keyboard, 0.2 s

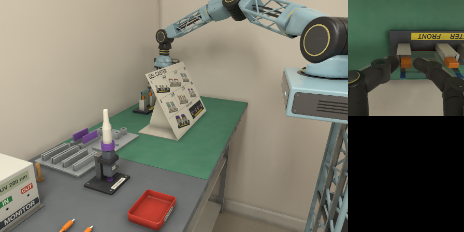R -56 361 1534, -3 100 0, -43 -1 -90, 22, tips 0 -24 176, 30 113 167, 0 21 178, -30 111 168. Base. Camera 468, 1 34 94, 100 -3 0

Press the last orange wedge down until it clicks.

> d3 r8 w10 i1 j1 index 0 2 -1 ring 0 7 -5
